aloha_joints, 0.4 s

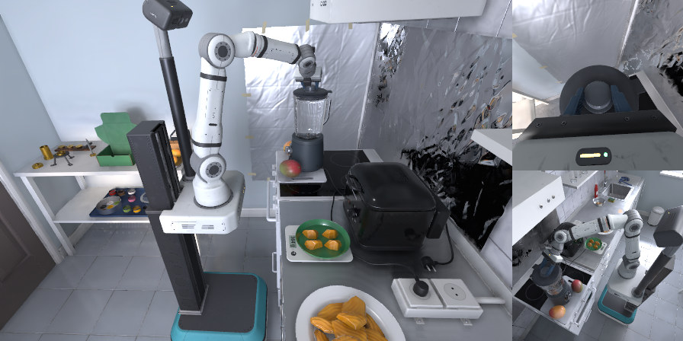R joints -35 8 98 -138 -43 -64, 483 418 419, 21 70 -68, 96 -26 2, 49. Torso joints 590. Base. Camera 331 -857 736, -9 85 -52, 100 7 -5
[-0.606, 0.132, 1.705, -2.402, -0.749, -1.120, 0.44, 0.590, 0.000, 0.000, 0.000]

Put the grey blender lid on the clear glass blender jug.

[-0.605, 0.132, 1.702, -2.405, -0.751, -1.118, 0.61, 0.590, 0.000, 0.000, 0.000]
